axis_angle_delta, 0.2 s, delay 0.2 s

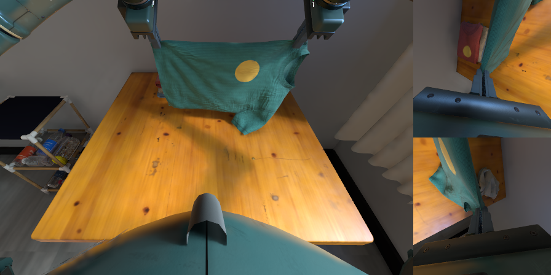R 601 -242 1039, 53 0 -85, 85 -2 53, 4. L 602 134 1039, 53 0 -85, -85 0 -53, 4. Base. Head 0 48. Camera 108 0 1206, 67 0 -74, 0 -100 0

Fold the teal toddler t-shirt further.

right position: 2.7 1.2 5.0; rotation: 0.01 -1.00 -0.01 7.9; gripper: 0.4
left position: 2.7 1.3 4.9; rotation: 0.00 -1.00 0.00 8.0; gripper: 0.4
base: 0.0 0.0 0.0
